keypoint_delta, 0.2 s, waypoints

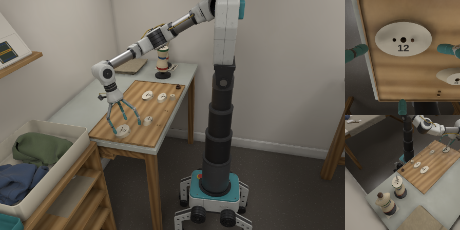R -257 786 1128, 25 97 -7, 69 -13 71, 132, tips 0 -72 199, 63 36 199, -62 36 199. Base. Camera 1652, -1 55 84, 100 3 0

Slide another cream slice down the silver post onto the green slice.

R501519500497501497503499503t500500500i499500500m500500500 B500500500
